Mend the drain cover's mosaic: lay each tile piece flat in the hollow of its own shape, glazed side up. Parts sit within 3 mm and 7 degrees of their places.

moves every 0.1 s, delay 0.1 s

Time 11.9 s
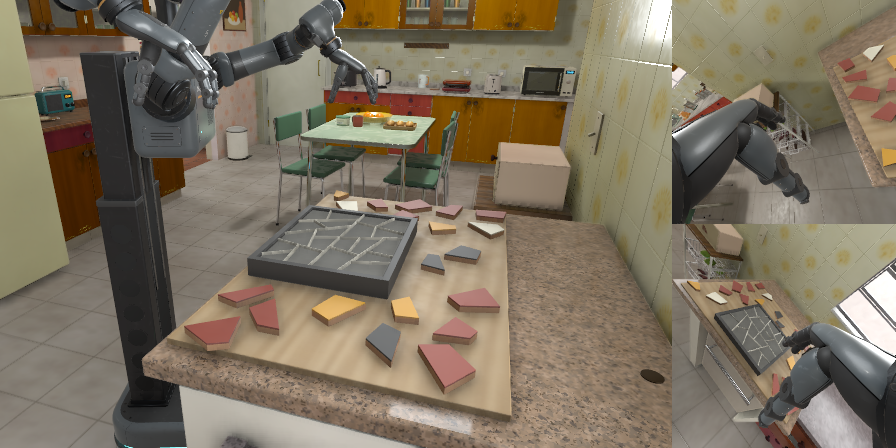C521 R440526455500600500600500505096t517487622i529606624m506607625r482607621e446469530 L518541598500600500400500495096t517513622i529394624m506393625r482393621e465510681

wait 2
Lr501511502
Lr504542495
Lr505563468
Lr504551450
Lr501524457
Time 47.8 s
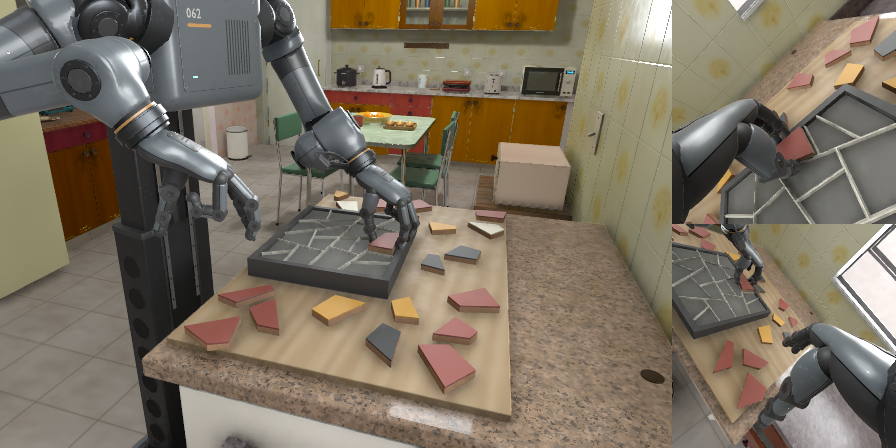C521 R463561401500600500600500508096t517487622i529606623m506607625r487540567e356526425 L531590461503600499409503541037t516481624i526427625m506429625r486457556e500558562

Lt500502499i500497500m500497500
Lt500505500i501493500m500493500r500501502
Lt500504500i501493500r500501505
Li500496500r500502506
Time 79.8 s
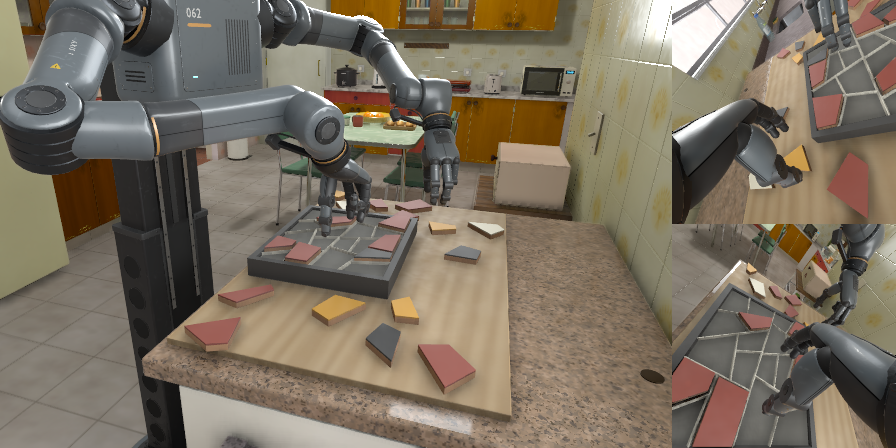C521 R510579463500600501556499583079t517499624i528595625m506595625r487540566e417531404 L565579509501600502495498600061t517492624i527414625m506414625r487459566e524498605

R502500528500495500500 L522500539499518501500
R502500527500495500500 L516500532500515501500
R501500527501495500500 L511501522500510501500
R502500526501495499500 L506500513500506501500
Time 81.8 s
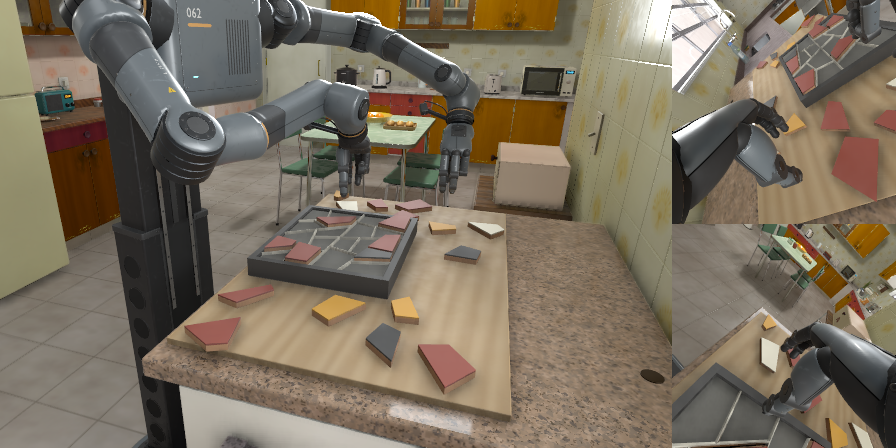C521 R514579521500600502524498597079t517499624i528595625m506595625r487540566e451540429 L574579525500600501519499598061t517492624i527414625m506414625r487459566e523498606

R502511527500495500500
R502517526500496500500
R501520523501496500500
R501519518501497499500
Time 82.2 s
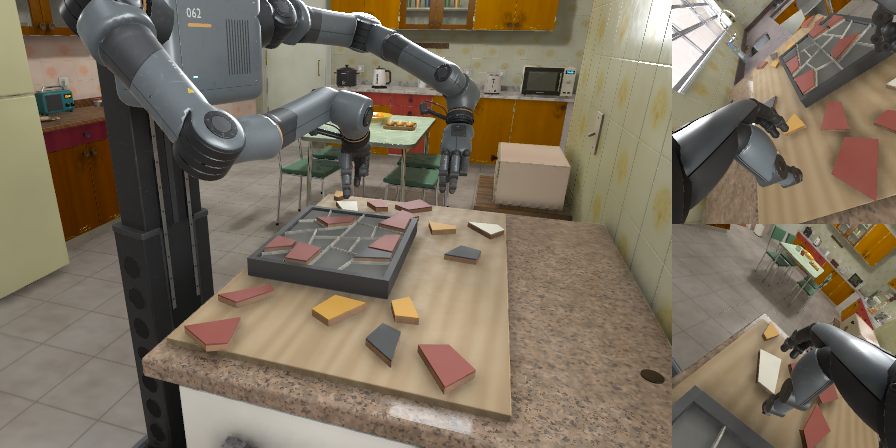C521 R515585533500600502517498599079t517499624i528595625m506595625r487540566e457541437 L574579525500600501519499598061t517492624i527414625m506414625r487459566e523498606

R500515512500498499500
R500510507
R500505503500499500500
hold
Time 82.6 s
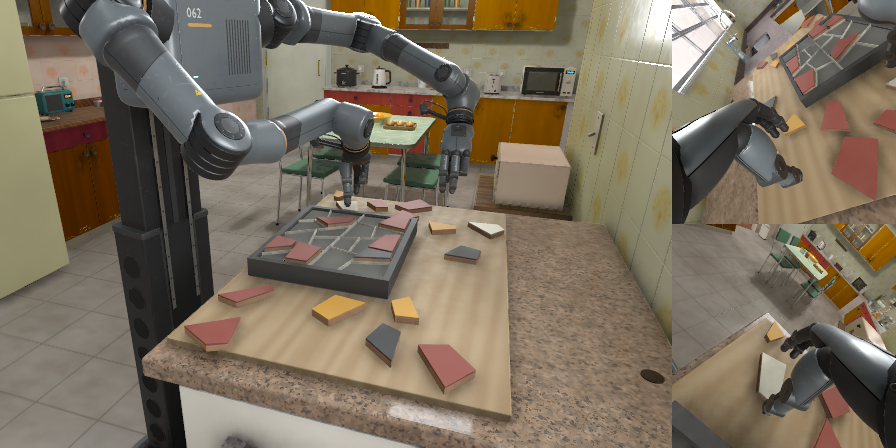C521 R516591538501600502514498599079t517499624i528595625m506595625r487540566e458542443 L574579525500600500519500598061t517492624i527414625m506414625r487459566e523498606

hold
hold
R500502500
R499505499
R499507499
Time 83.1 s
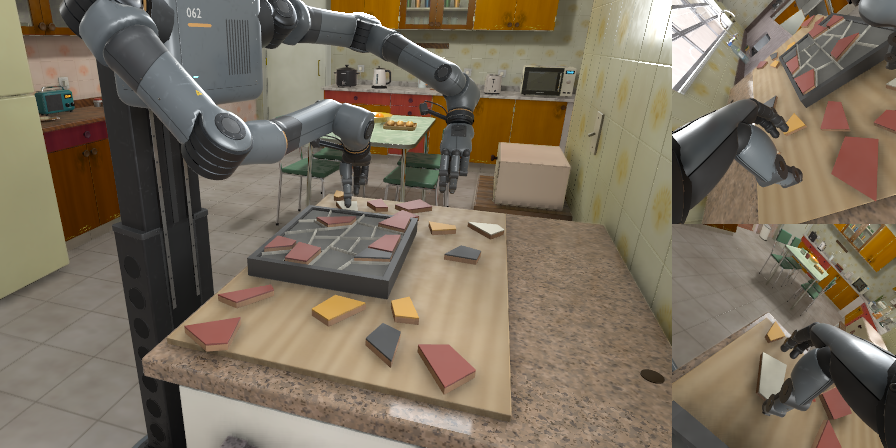C521 R516592538501600502513498599079t517499624i528595625m506595625r487540566e458542443 L574579525500600500519500598061t517492624i527414625m506414625r487459566e523498606

R500509499
R500509500
R500508501
R500506500
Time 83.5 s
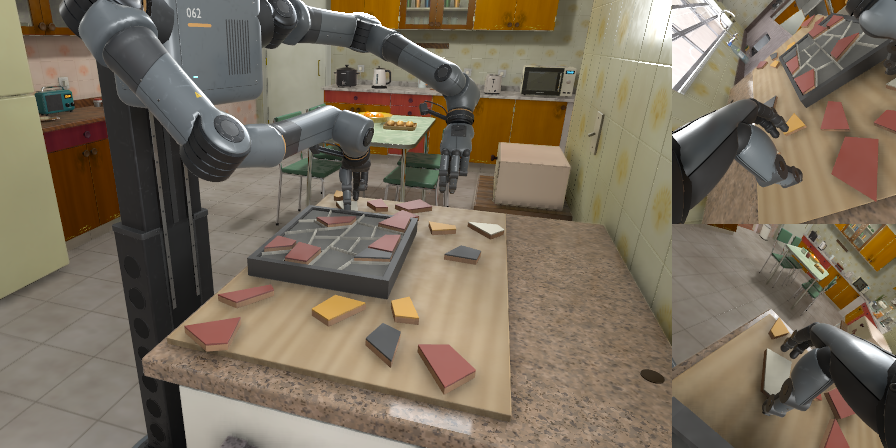C521 R516595538501600502513498599079t517499624i528595625m506595625r487540566e457543444 L574579525500600500519500598061t517492624i527414625m506414625r487459566e523498606

Rt500502500i500497500m500498500
R499501500t500504500i500495500m500496500
Ri500495500m500495500
Rt500504500i500495500m500495500
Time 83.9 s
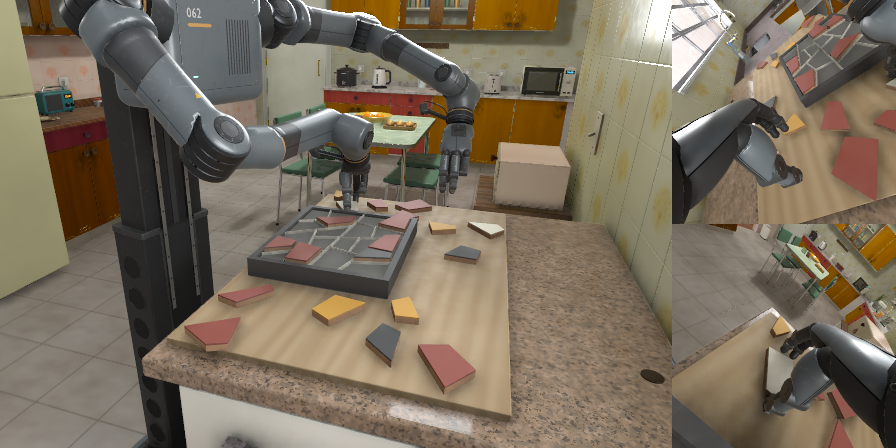C521 R516597538501600502513498599072t517502624i528590625m506591625r487540566e457544444 L574579525500600500519500598061t517492624i527414625m506414625r487459566e523498606

R500500500t500503500i500495500m500495500
Rt500503500i500495500m500495500
Rt500500499i500495500m500500499
Rt500498500i500495500
Rt500502500i500499500m500499500
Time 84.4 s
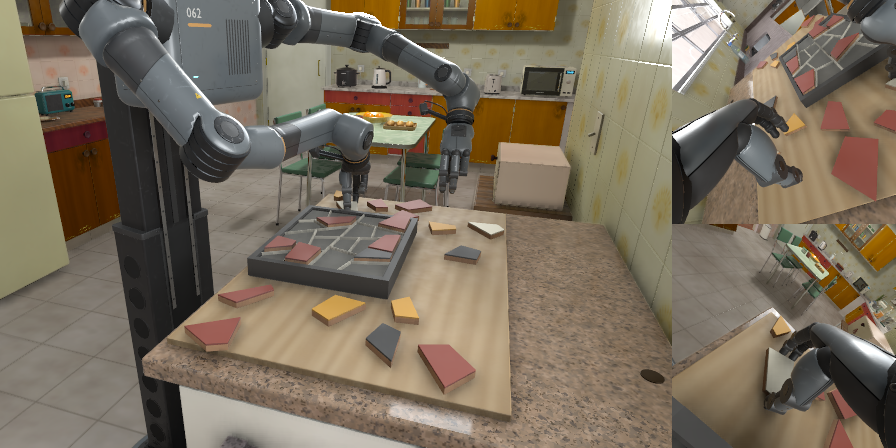C521 R516597538501600502513498599066t517504624i527585625m506587625r487540566e457544444 L574579525500600500519500598061t517492624i527414625m506414625r487459566e523498606

Rt500509501i500498500m500496500r500500499
Rt501515500i500497500m500493500r500500497
Rt501515500i500494500
R500499500i499493500m500493499r500500497
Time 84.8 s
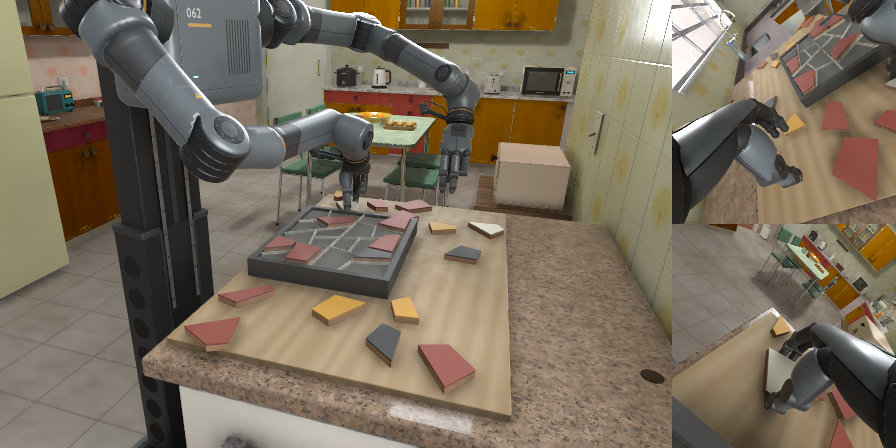C521 R516597538501600502513498599064t517505624i527584625m506587625r487540565e457544444 L574579525500600500519500598061t517492624i527414625m506414625r487459566e523498606

R500495500m500492499r500500497 L499500498500499500500
R500490499 L499500494500497500500
R500484498500501500500r500500497 L499500487500493500500
R500478495500503500500 L499499481499490500500
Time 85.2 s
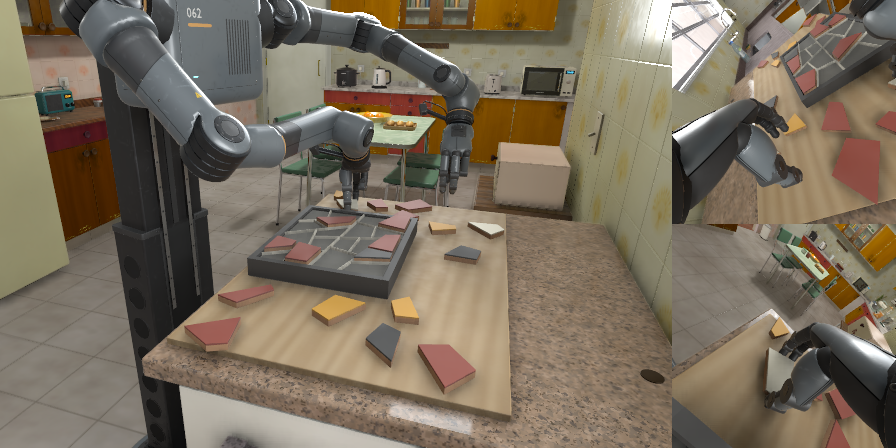C521 R516595538501600502513498599063t517506624i527584625m506586624r487540561e457543444 L573579524500600501517499599061t517492624i527414625m506414625r487459566e524498606

R501474485500508500500r500501497 L499499476499487500500
R501475474500515500500 L499500472500484500500
R501481459500522500500 L499500470500483499500
R502486448501527500500r500501499 L498499468500483499500e508502489
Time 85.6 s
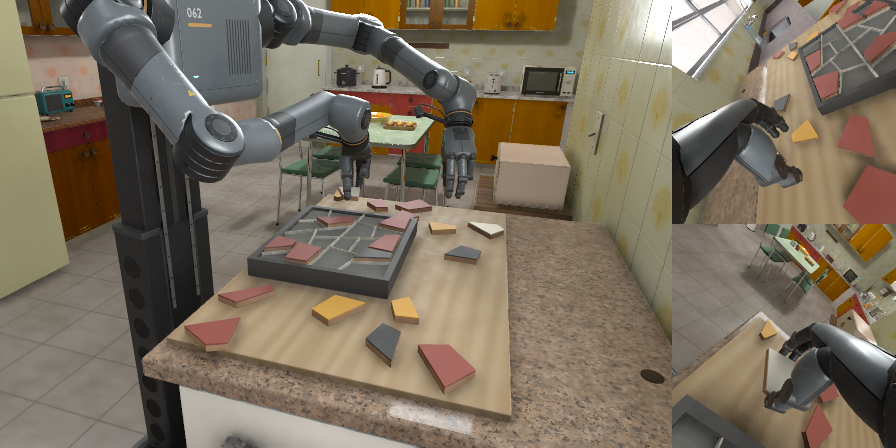C521 R516585532501600502526498597063t517506624i527584625m506586624r487541558e455543437 L573580514499600500498500600061t517492624i527414625m506414625r487459566e525499604

R502493442500531500500 L498499469500483500500e508505488
R502498440500533501500 L499499469499483500500
R502500440500534501500 L498500470499483499500
R503500440500533500500 L499499472499483499500
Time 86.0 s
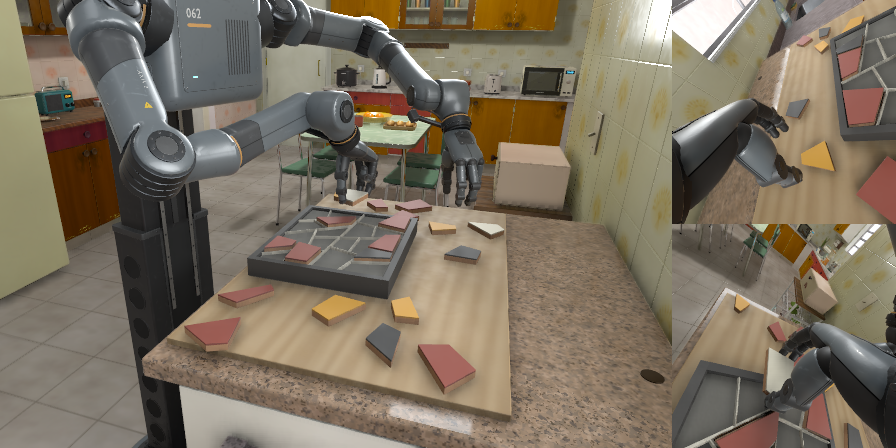C521 R517581507501600503566497575063t517506624i527584625m506586624r487542557e438546425 L573579500499600500473499596061t517492624i527414625m506414625r487459566e528502599

R503500440499533500500 L500500472499483499500
R503501439499534500500 L500500471499483499500
R503501439500534500500 L500502470499483500500
R503500438500533500500 L499507470500483500500
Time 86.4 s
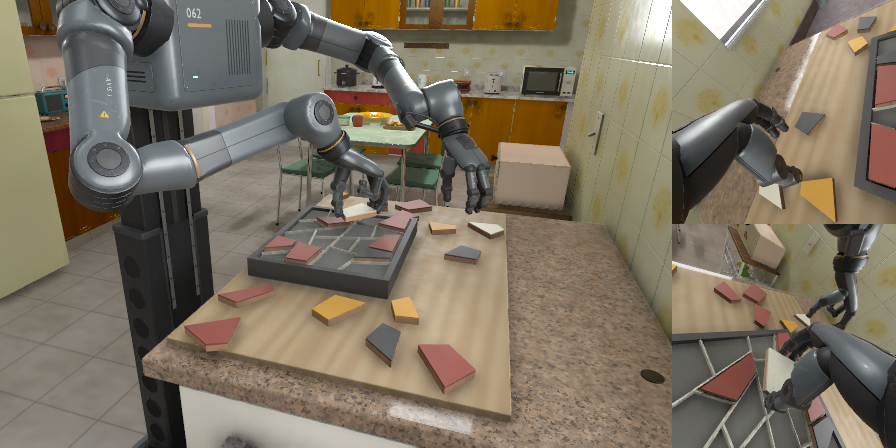C521 R519581480502600502594497533063t517506624i527584625m506586624r487542557e421549421 L572579487500600500449500586061t517492624i527414625m506414625r487459566e530512592

R504500439499533500500 L499513471500483499500
R504502441499533500500 L500518472500483499500
R503505448499529500500 L500521476500485500500
R503508457499523500500 L499520480499488500500
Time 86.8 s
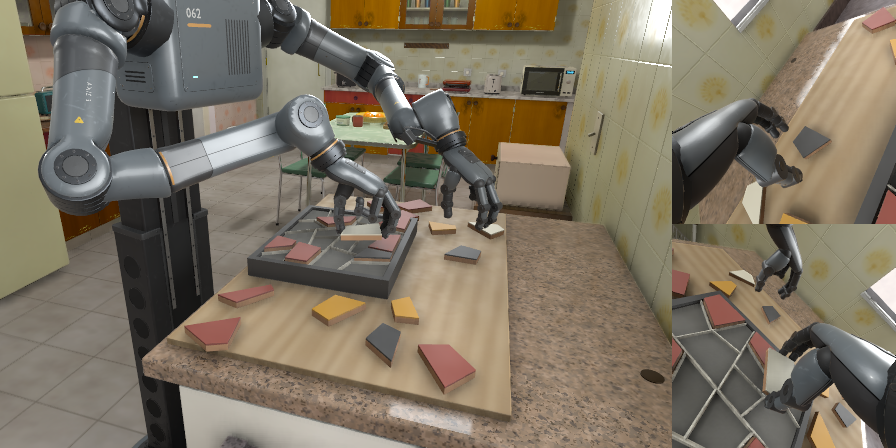C521 R520581453503600502599497483063t517506624i527584625m506586624r487542557e412551422 L572585474500600500429500570061t517492624i527414625m506414625r487459566e530524579

R502509471499516500500 L499517486499492499500
R501508483500510500500 L499511492500496499500
R501504493500505500500 L499505497500498500500
hold
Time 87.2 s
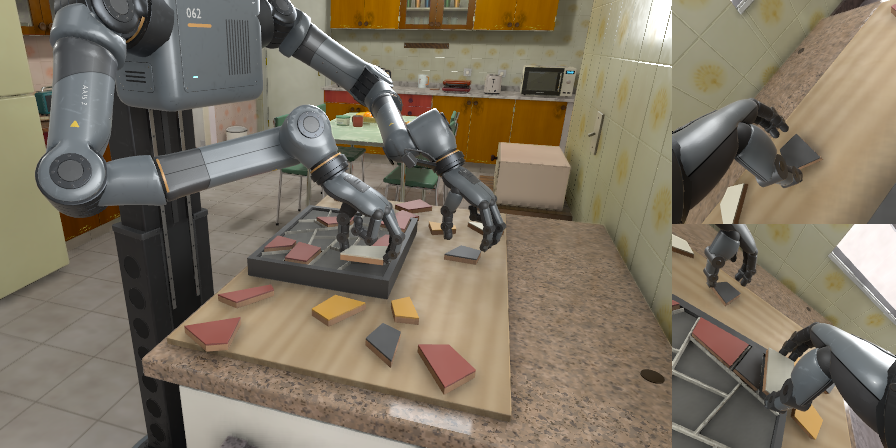C521 R521585439503600501591497458063t517506624i527584625m506586624r487542557e410553424 L572592468501600500420501561061t517492624i527414625m506414625r487459566e529531571

R500500501499500500500
hold
hold
R500501499500500501500 L500502500
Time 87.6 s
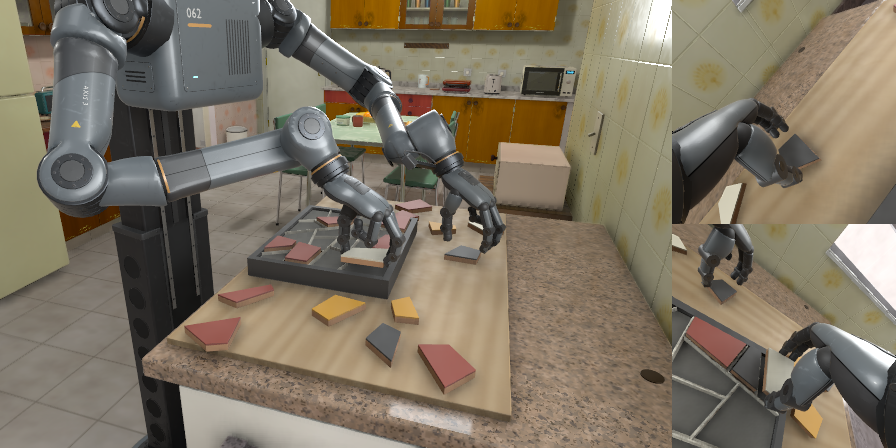C521 R521585439503600501590497457063t517506624i527584625m506586624r487542557e411553424 L572592468500600499420501560061t517492624i527414625m506414625r487459566e528531570

R500502499 L500505500
R500504500500500501500 L500507500
R500506500 L500508500
R500505500 L500509500e500500499
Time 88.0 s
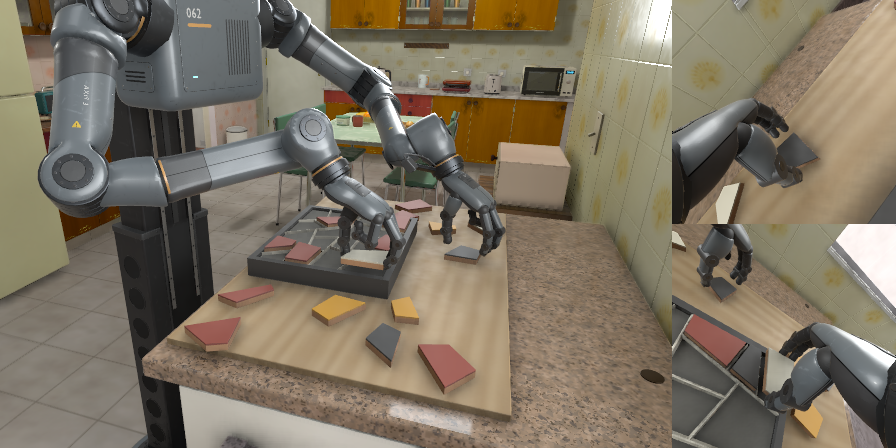C521 R521586438502600501590498457063t517506624i527584625m506586624r487542557e411553424 L572594467500600499420501560061t517492624i527414625m506414625r487459566e528532570

R499504500 L500508500
R499503500 L500505500
R500503500t501510500i500495500m500494500r500501499 L499503500t500498500i500502500m500503500
Rt500503500i500498500m500498500r500500499 Lt500495500i500504500m500505500
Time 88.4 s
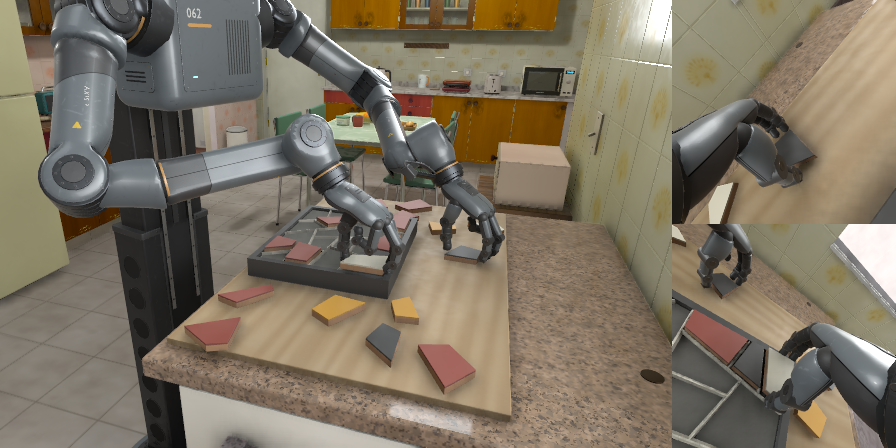C521 R521588438502600501590499457063t517506624i527584625m506586624r487542557e411553425 L572597467500600499420501560061t517492624i527414625m506414625r487459566e528532569

Rt500499500i500501500m500501500r500499500 Li500504500m500505500
Rt500499500r500499501 Lt500496500i500505500m500505500
Rt500499500i500502500m500502500 L500500500t500497500i500505500m500506500
Rt500498500i500503500m500503500 Lt500496500i500505500m500506500
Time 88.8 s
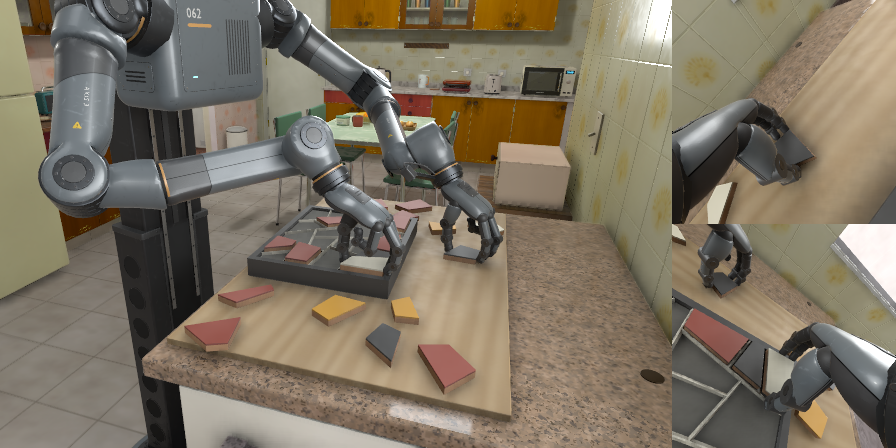C521 R521589438502600501590498457066t517504624i527585625m506588625r487542557e411553425 L572598468500600499420501560052t517488624i527419625m506419625r487459566e528532569

Rt500495500i501508500m500506500r500500501 Lt500501500i500499500m500506500
Rt500496500i501508500r500499505 Lm500503500
Rt500498500r500499505 Lt501495500i500503500m500502499
Rr500499506 Lt501488499i500506499m500503498r500500497
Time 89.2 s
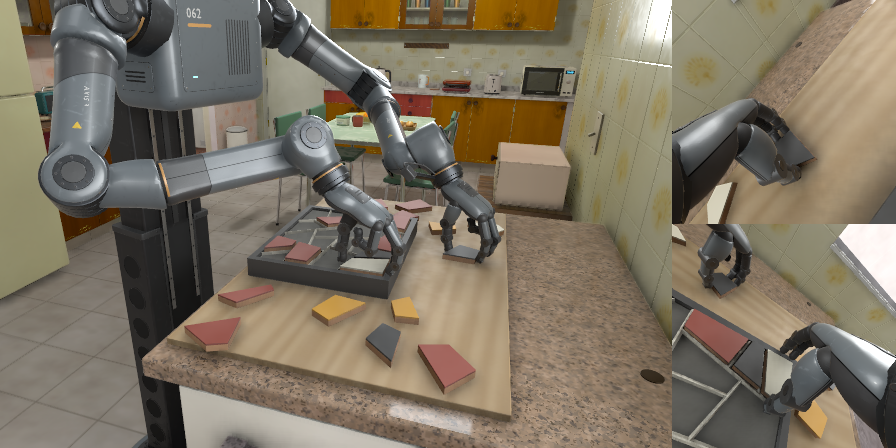C521 R521589438502600501590498457077t517499624i528592625m506593625r487541559e411553425 L572598467500600499420501560050t517489624i527419625m506424625r487459566e528532569

R500499500m500501500r500500505 Lt501484498i499508499m500505498
R499495500 L500496500t501486498m500506498r500500497
R499491500500499500500r500500502 L499490501500501500500t501486498i499508499m500507498r500500497
R498487500500496500500 L497482502500504500500r500500497
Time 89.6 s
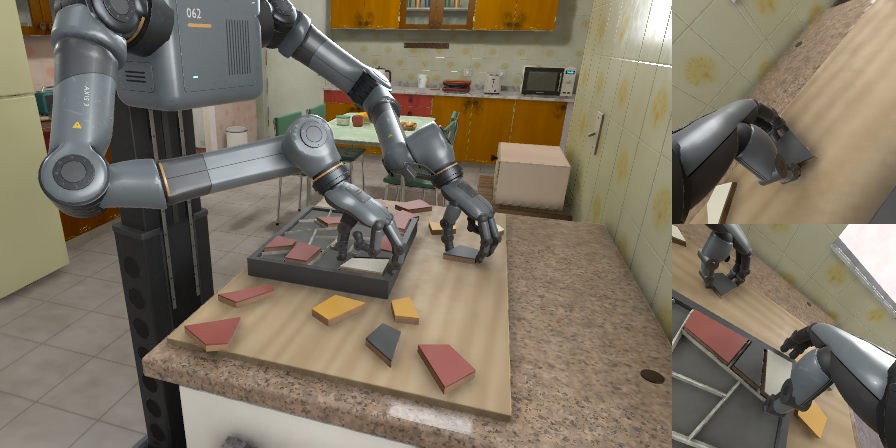C521 R521588438502600501590498457078t517499624i528594625m506594625r487540566e411553425 L572597468500600499420501560047t517486624i526421625m506424624r487459564e528532569

R495484500500493500500t500502500i500498500m500497500 L495477503500509500500r500500497
R491487498500488500500t500508500i499493500m500492500 L492474505501515500500
R487492497500482500500t500512500i499489500m500488500 L489474507501521501500m500507499r500499497
R485495496500478500500t500511500i499489500m500488500 L486478508501527501500
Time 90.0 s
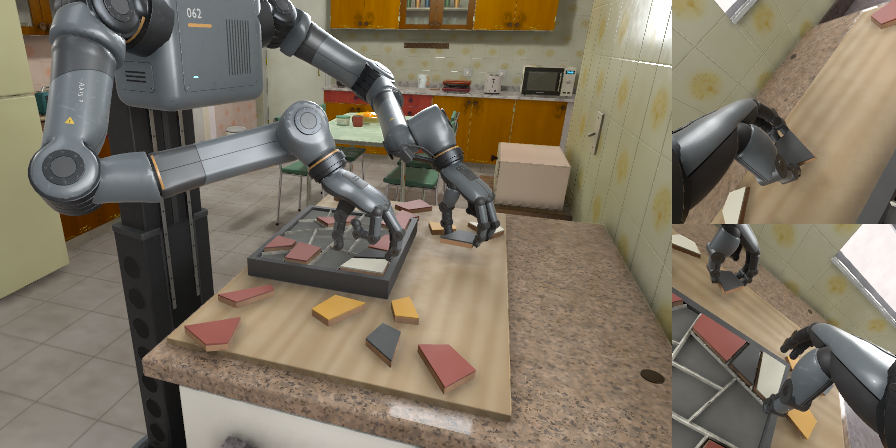C521 R519582438502600500594498467073t517502624i528591625m506591625r487540566e408551421 L570588469500600500429500570047t517486624i526421625m506425624r487459560e530527574

R483498496500475501500t500510500i499489500m500488500 L485483509501530501500
R482500495501474501500t500509500i500496500m500495500 L484491510501531502500r500499498
R483500495501474500500t500502500i500495500m500496500 L484497510501532502500
R483500495501475500500t500502500 L484500510502532501500
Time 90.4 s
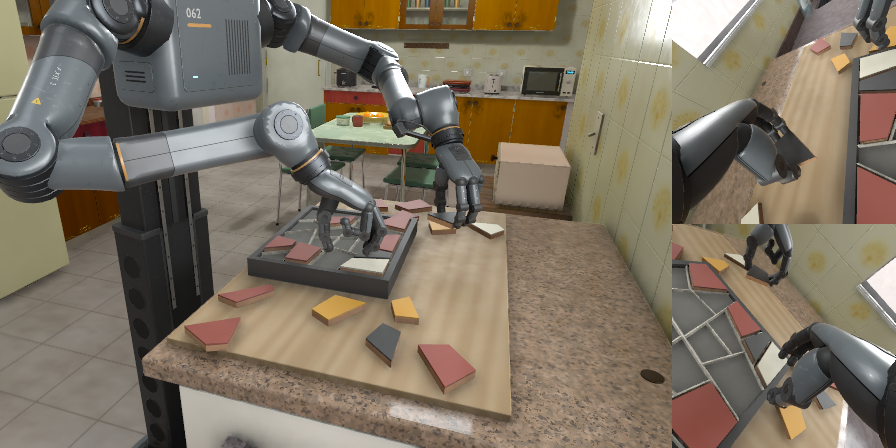C521 R512581436501600501600499503046t517515624i526578625m506577625r487540566e399542412 L563581473499600501465498594047t517486624i526421625m506425625r487458557e533515581

R483499495500475500500i500498500 L484500511502531501500
R483499495500474500500t500506499i500497499m500496499r500500499 L484500510501531501500
R482499495500474501500t500501500i500499500m500499500r500500501 L484501511501532501500
R482500495501474501500t500501500 L484500511502532500500
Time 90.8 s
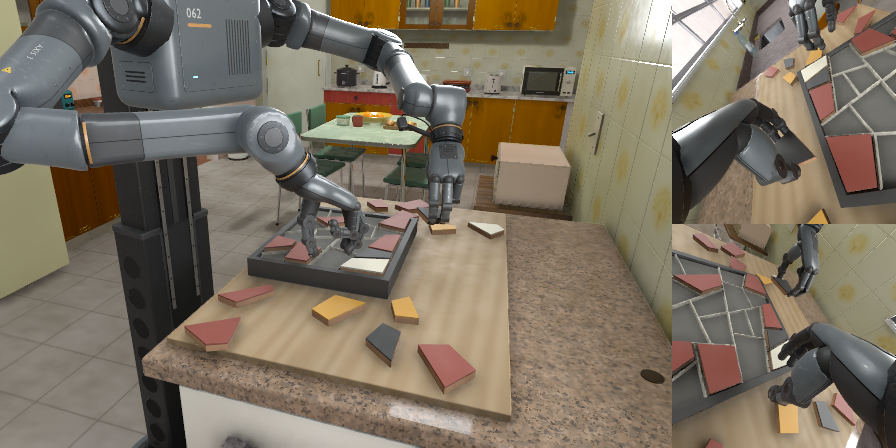C521 R504581434502600501591498541041t517518624i526575625m506575625r487540566e394529404 L556581477500600504511497599047t517486624i526421625m506425625r486457556e535509582

R483500495501474501500m500502500r500500501 L484500510502532500500
R483500495500474500500m500501500 L484500510502531500500
R483500495500474500500 L484500510502531500500
R482499495501474501500 L484500510502531500500
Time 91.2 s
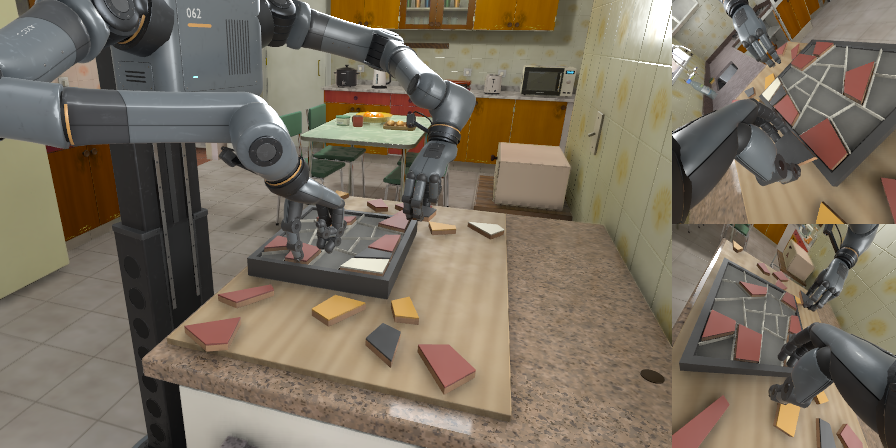C521 R497581432502600501568498573040t517519624i526575625m506575624r487540567e394521400 L550581482503600505555494583047t517486624i526421625m506425625r486457556e536509579

R482499496501474501500 L484500510502532500500e503499488
R483500496501474500500 L484500511502531499500e503498489
R483500495500474500500 L484500511501531499500e503499489
R482500496500474501500 L483500510501531500500
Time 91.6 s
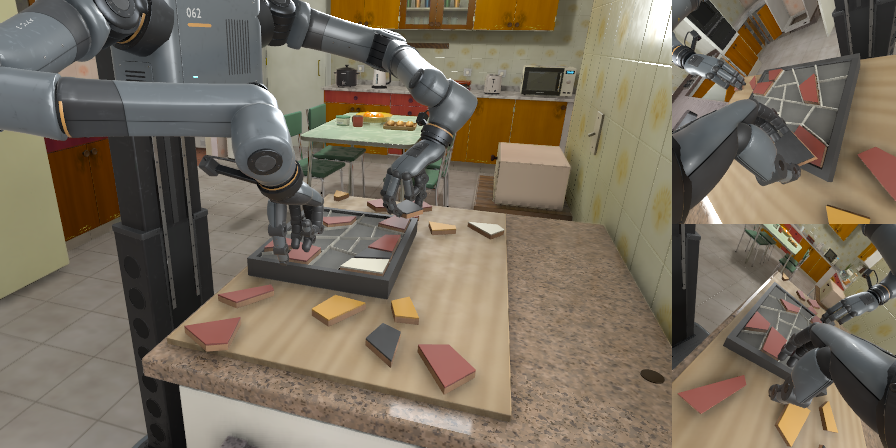C521 R489581430502600502535497594040t517519624i526575625m506575624r487540567e395518399 L543581487507600505587492548047t517486624i526421625m506425625r486457556e537509575

R482500496500474501500 L484500511501531499500
R483501496500474500500 L484499511501531498500
R483504496500474500500 L483499511501531499500
R483510495500474501500 L484500510501531499500
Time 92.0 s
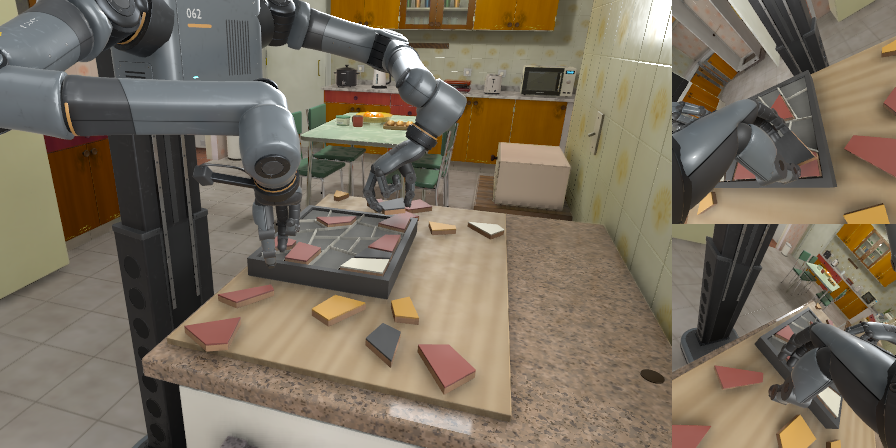C521 R481581429502600502496498600040t517519624i526575625m506575624r487540567e398518398 L536581491510599502599490502047t517486624i526421625m506425625r486457556e538509571

R483516495500475501500 L485500510500530499500e502496492
R485518496500478500500 L486502509500526499500
R488518497500482500500 L489506508500521499500
R491515498500488501500 L492507505500514499500
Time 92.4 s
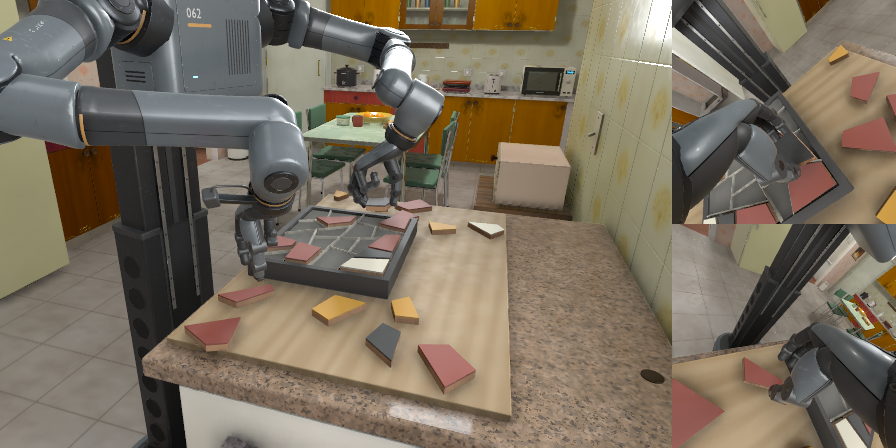C521 R474587427501600503460498592040t517519624i526575625m506575624r487540567e401520399 L529582496512599497591488459047t517486624i526421625m506425625r486457556e538508568

R495511499500492500500 L495506503500509500500
R498505500 L497504502500504500500t500486498
L499502500
hold
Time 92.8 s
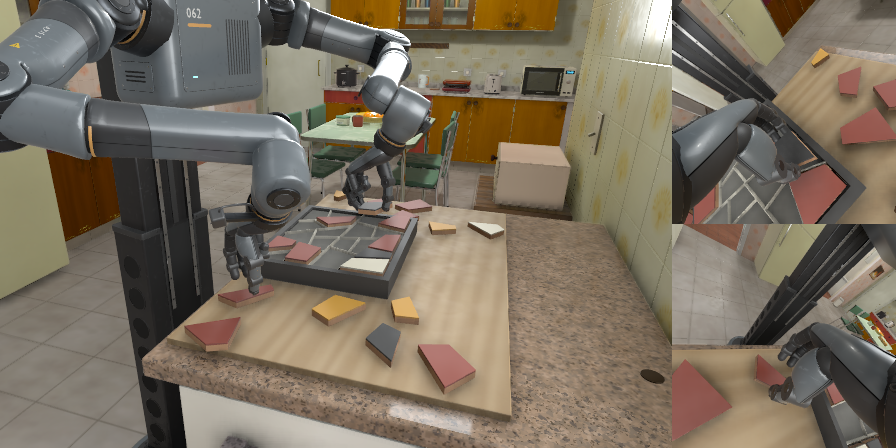C521 R472592426501600503448498585040t517519624i526575625m506575624r487540567e403522399 L527584497512599495583488445047t517486624i526421625m506425625r486457556e538509567

hold
R500502499 L500501500502499500500
R500505499 L501502500503498500500
R500508500 L501504500502498500500
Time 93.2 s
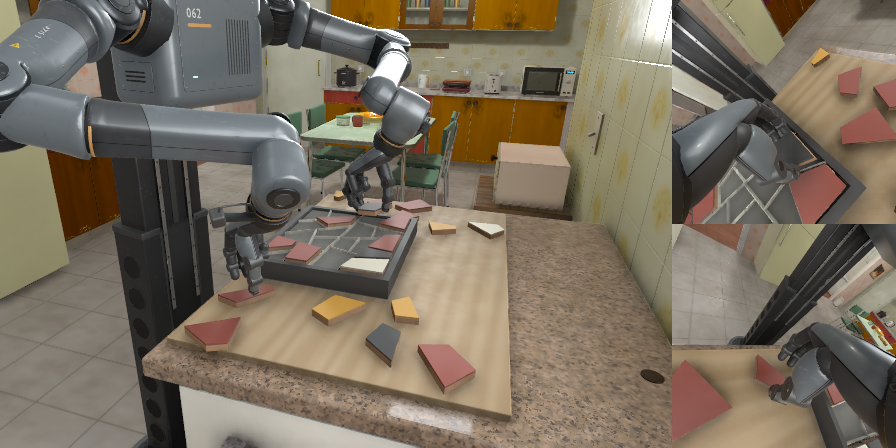C521 R471593426501600503448498585040t517519624i526575625m506575624r487540567e403522399 L527585497512599496583488446047t516486623i526421625m506425625r486457556e538510566

R500509500 L501506500
R499509500 L500506500
R499507501 L500504501
R500505501 L499503501
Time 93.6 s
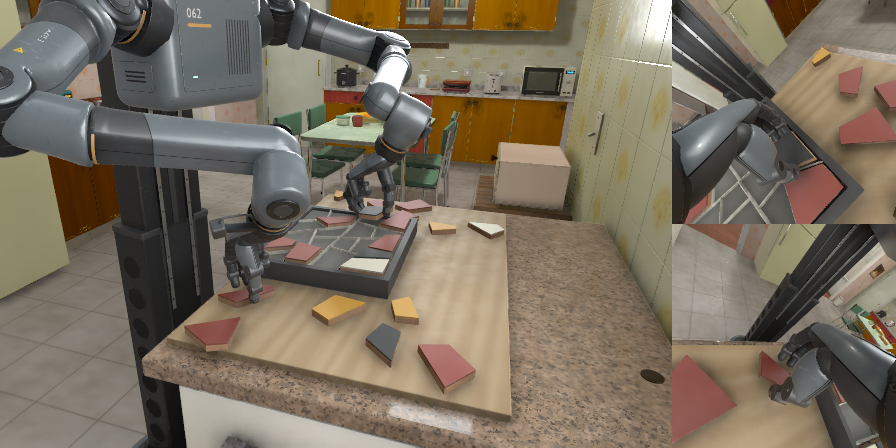C521 R471596426500600503448498585040t517519624i526575625m506575624r487540567e403524400 L527587497512599498584489447047t516486623i526421625m506425625r486457556e538511565

R500503500t500503500i500496500m500497500 L499503500t501490499i500505500m500505499
R500502500t500505500i499494500m500495500 Lt500497500i500502500m500502500
Rt500505500i499494500m500495500 Lt500501500i500499500m500499500
R500500500t500504500i499494500m500495500 Lt500501500i500499500m500499500
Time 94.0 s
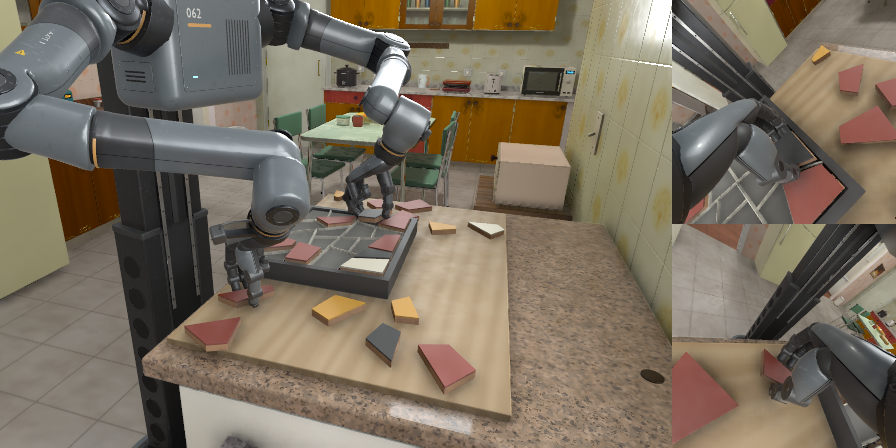C521 R471598426501600503448498585035t517521624i526572625m506572625r487540567e403525400 L527588497512599498584489447048t516487623i526421625m506424625r486457556e538512565

Rt500504500i499494500m500495500 Lt500501500i500498500m500498500
Rt500501500i500498500m500495500 Lt500502500i500498500m500498500
Rt500499500m500495500 Lt501505500i501495500m500492500r500501504
Rm500495500 Lt501503500r500501505
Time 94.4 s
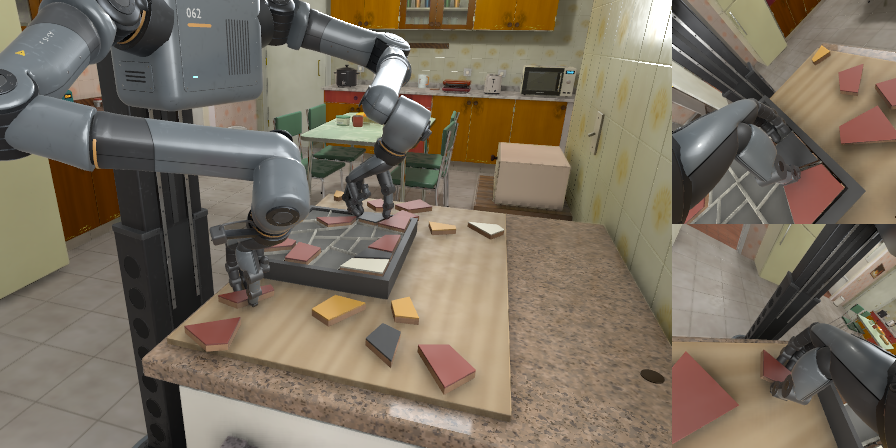C521 R471598426501600503448498585027t516523624i525567625m506566625r487540567e403525400 L527588497512599498584489447051t515488624i527419625m506422625r486457556e538511565

Rt501505499i500495499m500499499r500500499 Lr500500506
Rt501512498i499493499m500499499r500500497 Lr500501506
Rt501516497i499492498m500497498
Rt501516497i499492498m500495498r500500497 Lr500501503
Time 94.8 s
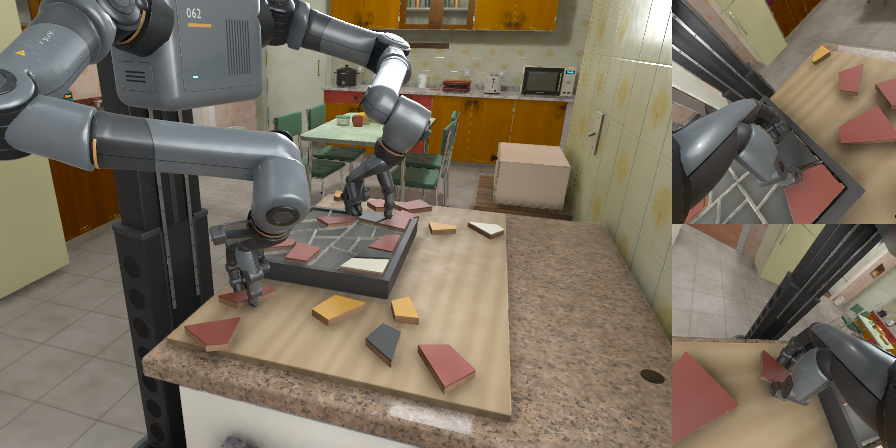C521 R471598426501600503448498585026t517523624i525566625m506564624r487540566e403525400 L527588497512599498584489447060t516491624i527415625m506415625r487459563e538511565

R500499500i499491498m500494498r500500497 L500499500
R500495500r500500497 L500496500r500500501
R500490500r500500497 L501491501
R501483501500501501500i499491497r500500497 L502487503500498501500
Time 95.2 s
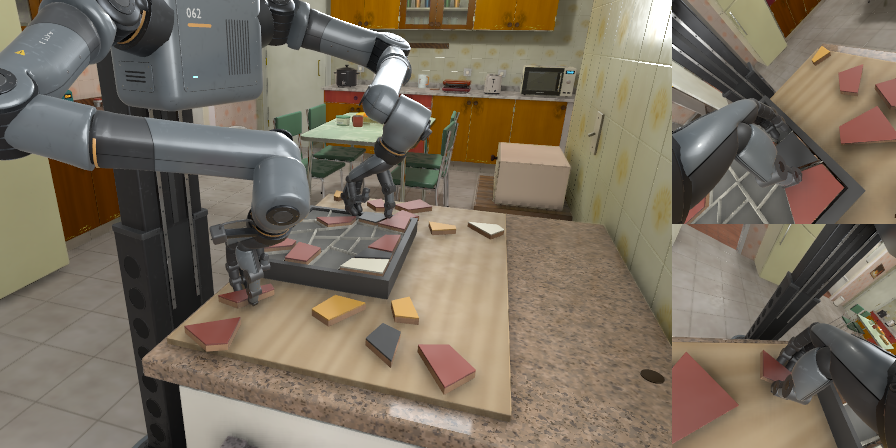C521 R471597426500600503448498585024t516525624i525566625m506565624r487540562e403524400 L527588497512599498584489447060t516492624i527415625m506415625r487460566e538511565

R503477501500503501500 L504485506500496501500t500502500i500498500m500497500
R509475503500508500500r500501497e500488495 L507488510500493501500t500508500i501492500m500492500
R516475504500514500500 L509493514500490501500t501513500i501487500m500487499
R523478506501521500500 L512497517500488501500t501512500i501489500m500488499
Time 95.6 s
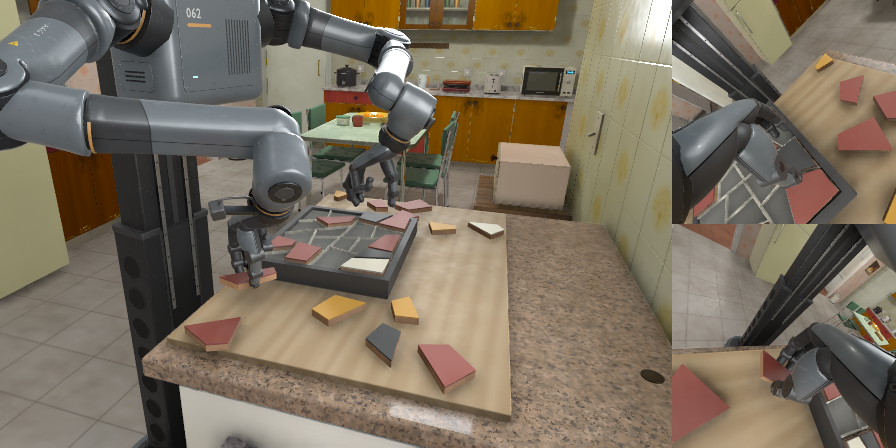C521 R473589426500600503453498588024t516525624i525566625m506564624r487541559e403521399 L529582499511599499587490452065t516494624i527412625m506412625r487459566e538508569

R528484509502527500500r500501499 L514499519500487502500i501493500
R531491510502530500500 L514500519500486502500t500503500m500497500
R531497511502532500500 L514500520501486502500
R529500512502533500500 L514500520500486501500
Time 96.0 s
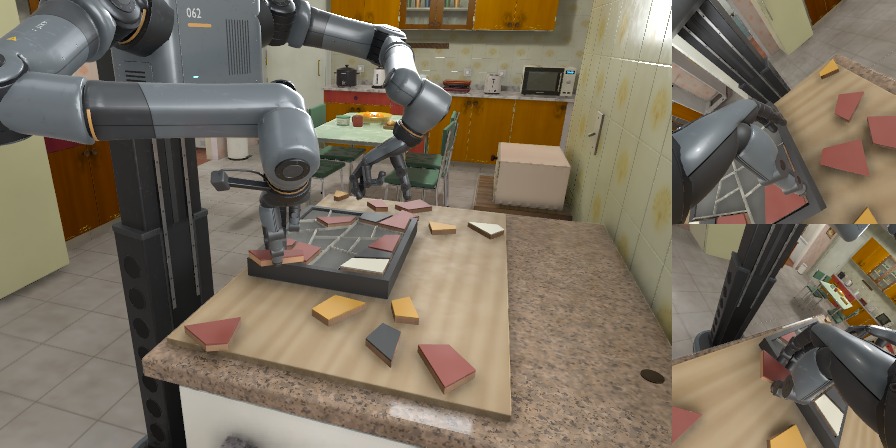C521 R485581430501600505489495599024t516525624i525566625m506564624r487542557e404520399 L534581507508600500595492470089t517506624i528400625m506400624r487459566e537506578

R528501513501533499500 L514500519500486501500e495490519
R526501515501533499500 L513500519500486502500
R525501515501533498500 L513500520500486502500
R524502516501533498500 L514500520500486501500
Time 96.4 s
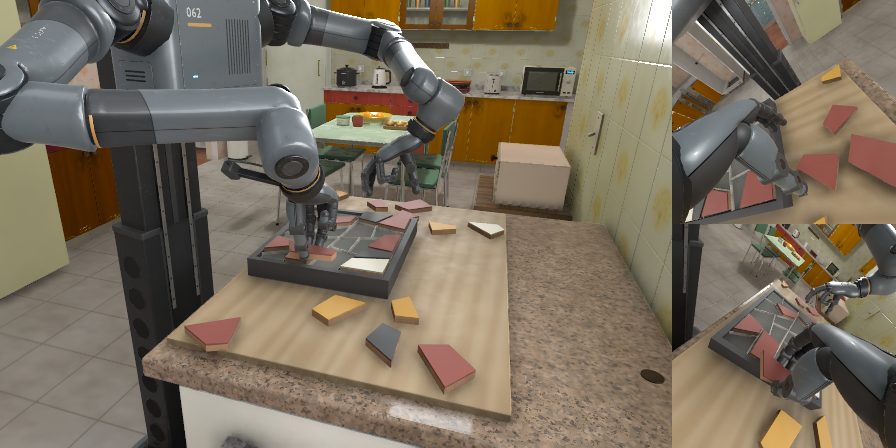C521 R497581435503600507538493592024t516525624i525566625m506564624r487542557e402523400 L541581516506600502599494492090t517506624i528400625m506400624r487459566e535502587

R522501517501532498500 L514500520499486501500
R520501519501533498500t503515497r500501499 L514500520499486502500
R519501521500533497500 L514500520499486502500
R518501522500532497500 L514501520500486501500
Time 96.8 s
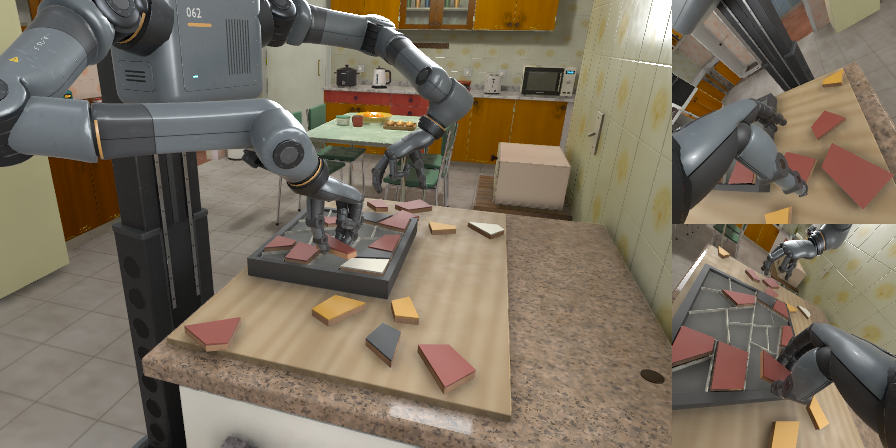C521 R508581442507600506577491563024t516525624i525566625m506564624r486542557e400528403 L547581524503600502599497513090t517506624i528400625m506400624r487459566e531500594

R517500523500532497500e501548537 L513503519500487501500
R515500524499533497500e504551546 L513509519499487501500
R514500524499534497500 L514514519499486501500
R512500525499533497500 L512518518499488501500
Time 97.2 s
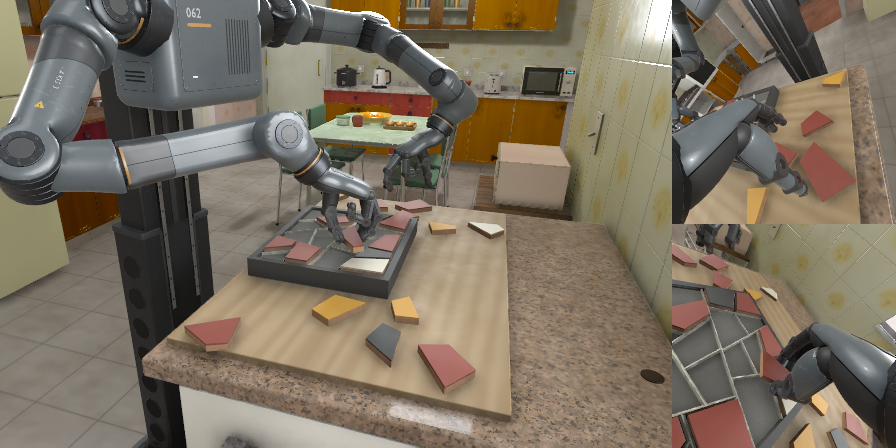C521 R515581451512599503597488519024t517525624i525566625m506564624r486543556e401547417 L553583533501600501594499534090t517506624i528400625m506400624r487459566e528498600

R511501525498532497500 L509518514499491501500
R508503523498528498500 L506515509499493501500
R506505519498523498500 L504511505500496500500
R503506513499516499500 L501505502
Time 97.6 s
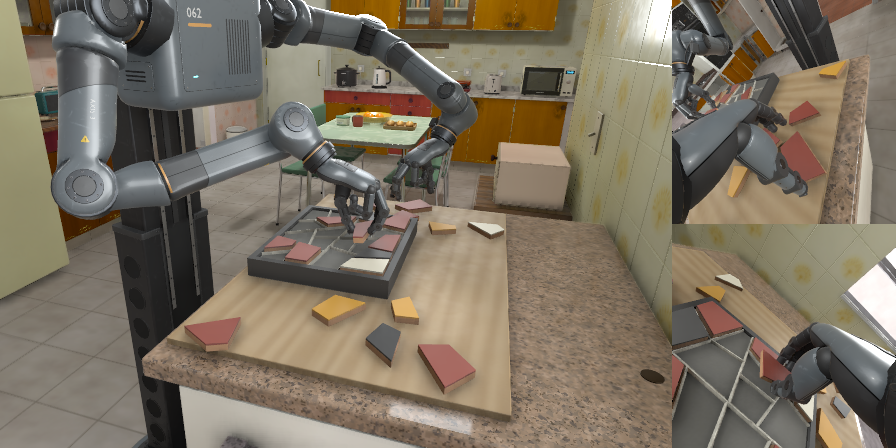C521 R520582461515599496595485473024t517525624i525566625m506564624r486543556e407561439 L557590539499600500588501548090t517506624i528400625m506400624r487459566e527500602

R501506508499510499500
R500504504
hold
hold
